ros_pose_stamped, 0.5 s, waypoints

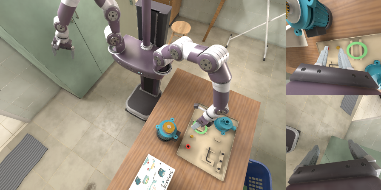R 323 -430 354, 32 -29 -90, 54 -73 42, 94. L 275 547 169, 32 -15 -94, -86 36 -35, 34. Base. Camera 598 372 1004, -37 -25 -89, -50 87 -3
right_pose: {position: {x: 0.3233, y: -0.4298, z: 0.3536}, orientation: {x: 0.923, y: 0.316, z: 0.105, w: 0.192}}
right_gripper: {position: 0.0940}
left_pose: {position: {x: 0.2755, y: 0.5472, z: 0.1691}, orientation: {x: -0.543, y: 0.820, z: -0.153, w: 0.091}}
left_gripper: {position: 0.0342}
base: {forward: 0.0000, left: 0.0000, turn_left: 0.000}

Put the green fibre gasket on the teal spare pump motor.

right_pose: {position: {x: 0.3231, y: -0.4300, z: 0.3536}, orientation: {x: 0.923, y: 0.316, z: 0.105, w: 0.193}}
left_pose: {position: {x: 0.2527, y: 0.5819, z: 0.1502}, orientation: {x: -0.764, y: 0.607, z: -0.202, w: 0.083}}
base: {forward: 0.0001, left: -0.0001, turn_left: 0.000}
